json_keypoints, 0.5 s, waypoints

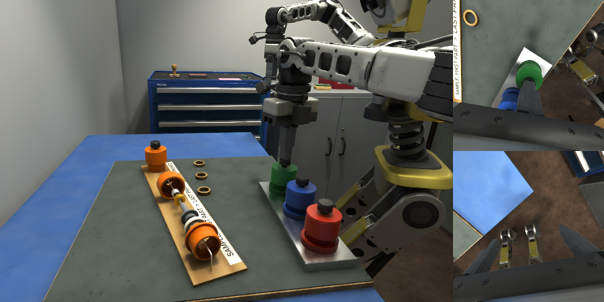R 391 -157 1045, 0 0 -100, 0 -100 0, 110. L 269 328 942, 0 0 -100, -71 -71 0, 0. Base. Camera 218 941 1170, 28 -89 -35, -95 -30 3
{"right": {"points": [391.0, -157.4, 1164.8, 391.2, -92.3, 1044.8, 391.0, -222.3, 1044.7]}, "left": {"points": [268.8, 328.0, 1062.0, 262.3, 321.2, 941.9, 276.4, 335.4, 942.0]}, "base": [0.0, 0.0, 0.000]}

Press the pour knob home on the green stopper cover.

{"right": {"points": [390.9, -157.2, 1164.6, 391.1, -92.2, 1044.6, 390.8, -222.2, 1044.6]}, "left": {"points": [266.9, 329.6, 1042.9, 260.4, 322.4, 922.9, 274.5, 336.5, 923.0]}}
